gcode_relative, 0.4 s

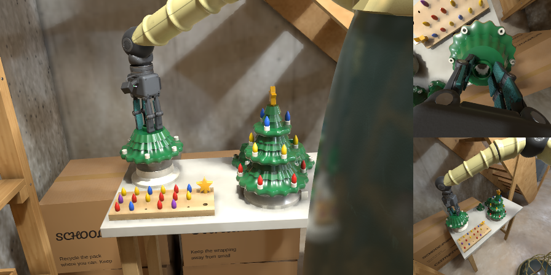R 948 34 177, 0 -1 -100, 94 35 0, 40. Base. Camera -21 276 504, 85 -37 -36, -42 -91 -6

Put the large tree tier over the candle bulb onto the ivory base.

G91 G1 X0.7 Y0.5 Z-17.9 A0.0 B0.1 C-0.6 S30.2
